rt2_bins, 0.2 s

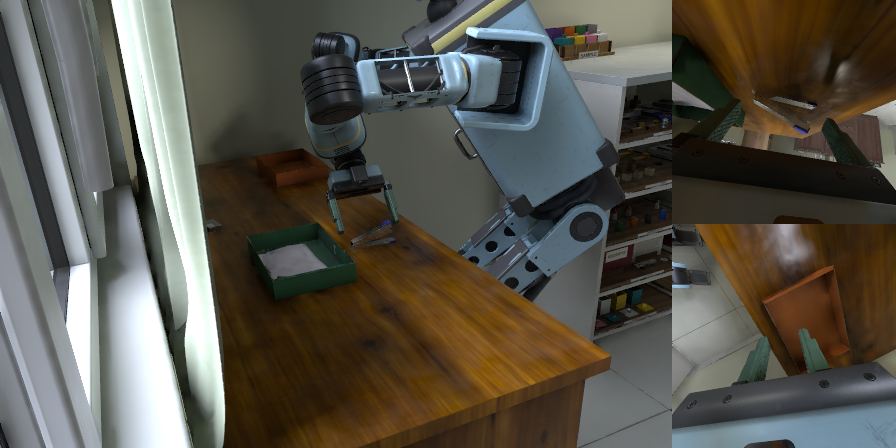R 453 -203 151, 20 5 -98, 95 23 21, 40. L 323 275 41, -24 67 -71, -95 -32 1, 110. Base. Camera 310 1362 492, 7 -92 -38, -100 -5 -6

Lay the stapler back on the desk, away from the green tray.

0 128 128 128 128 128 128 162 126 134 119 128 128 125 1 128 128 128
